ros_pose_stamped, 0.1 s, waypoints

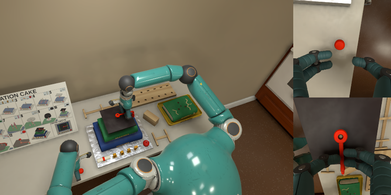R 428 141 191, 1 -1 -100, 99 -11 1, 5, tips 0 -12 129, 12 10 130, -12 10 130. L 312 455 38, -1 1 -100, -100 9 1, 38, tips 0 28 129, 12 -27 131, -12 -27 130. Base. Camera -171 463 1133, 52 -39 -76, -48 -87 11
right_pose: {position: {x: 0.4282, y: 0.1414, z: 0.1915}, orientation: {x: 0.744, y: 0.668, z: 0.001, w: 0.006}}
right_gripper: {position: 0.0050}
right_thumb: {thumb_x: 0.0000, thumb_y: -0.0117, thumb_z: 0.1286}
right_index: {index_x: 0.0115, index_y: 0.0104, index_z: 0.1301}
right_middle: {middle_x: -0.0115, middle_y: 0.0104, middle_z: 0.1300}
left_pose: {position: {x: 0.3121, y: 0.4551, z: 0.0385}, orientation: {x: 0.676, y: -0.737, z: -0.005, w: 0.001}}
left_gripper: {position: 0.0379}
left_thumb: {thumb_x: 0.0000, thumb_y: 0.0281, thumb_z: 0.1295}
left_index: {index_x: 0.0115, index_y: -0.0271, index_z: 0.1306}
left_middle: {middle_x: -0.0115, middle_y: -0.0266, middle_z: 0.1303}
base: {forward: 0.0000, left: 0.0000, turn_left: 0.000}

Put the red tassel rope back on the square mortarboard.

right_pose: {position: {x: 0.4282, y: 0.1414, z: 0.1796}, orientation: {x: 0.749, y: 0.663, z: -0.001, w: 0.004}}
right_gripper: {position: 0.0025}
right_thumb: {thumb_x: 0.0000, thumb_y: -0.0099, thumb_z: 0.1276}
right_index: {index_x: 0.0115, index_y: 0.0091, index_z: 0.1297}
right_middle: {middle_x: -0.0115, middle_y: 0.0094, middle_z: 0.1296}
left_pose: {position: {x: 0.3122, y: 0.4548, z: 0.0385}, orientation: {x: 0.676, y: -0.737, z: -0.005, w: -0.002}}
left_gripper: {position: 0.0384}
left_thumb: {thumb_x: 0.0000, thumb_y: 0.0283, thumb_z: 0.1292}
left_index: {index_x: 0.0115, index_y: -0.0273, index_z: 0.1308}
left_middle: {middle_x: -0.0115, middle_y: -0.0259, middle_z: 0.1304}
base: {forward: 0.0004, left: -0.0005, turn_left: 0.000}
